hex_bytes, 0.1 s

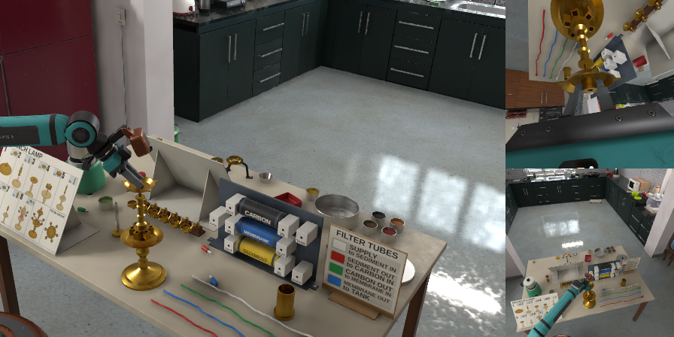R -294 821 1461, 65 76 9, -14 0 99, 25. Base. Camera 1173, 2 46 89, 100 -5 0

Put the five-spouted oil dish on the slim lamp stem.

84480A84F800800800FEE800800800
